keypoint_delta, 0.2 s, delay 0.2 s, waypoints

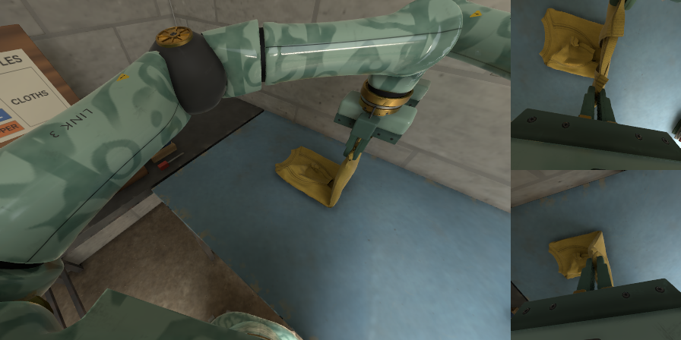R 304 276 395, -1 100 0, 76 1 -65, 7. L 217 276 292, 6 100 7, 78 -1 -63, 7. Base. Camera 1298, 0 76 65, 100 0 0

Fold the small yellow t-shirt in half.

R494501505495499504502500498 L494502504502499500495499506 B500500500
